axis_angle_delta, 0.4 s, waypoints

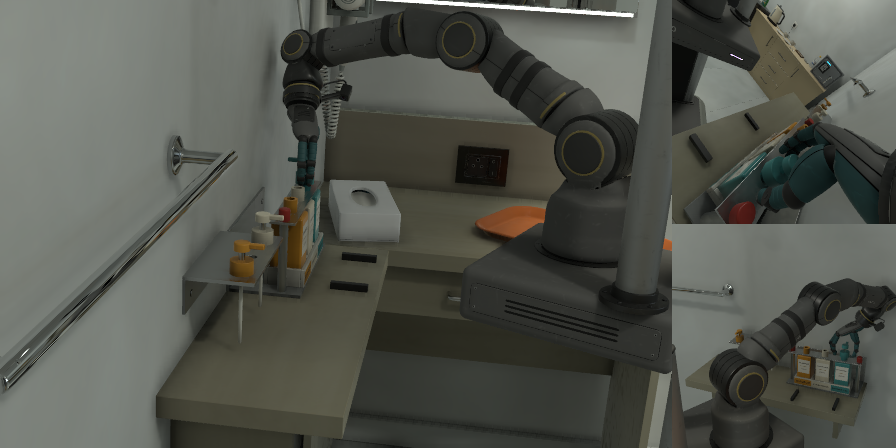R 529 60 146, 0 0 -100, -56 83 0, 50, tips 13 8 104, 17 70 106, 4 70 106. Base. Camera -360 1397 571, 50 -81 -30, -84 -54 5

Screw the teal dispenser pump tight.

position: 0.0 0.0 0.0; rotation: -0.29 0.29 -0.91 0.2; gripper: 3.6; thumb: 0.0 0.8 0.0; index: 0.0 -0.7 0.0; middle: 0.0 -0.9 0.0
base: 0.0 0.0 0.0
